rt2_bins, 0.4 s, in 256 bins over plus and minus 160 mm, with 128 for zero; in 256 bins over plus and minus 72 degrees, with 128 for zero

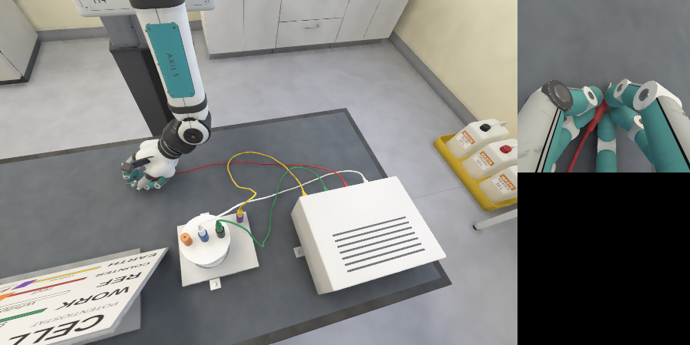R 482 -69 871, 0 -72 -70, -95 21 -22, 14, tips 0 -15 147, 14 -5 147, 9 12 147, -6 14 147, -14 -7 147. Base. Camera 853 133 1444, -48 18 -86, 25 97 6

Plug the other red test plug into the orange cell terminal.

0 128 128 142 128 128 128 233 128 128 128 128 128 128 128 128 128 126 126 127 128 130 128 128 128 128
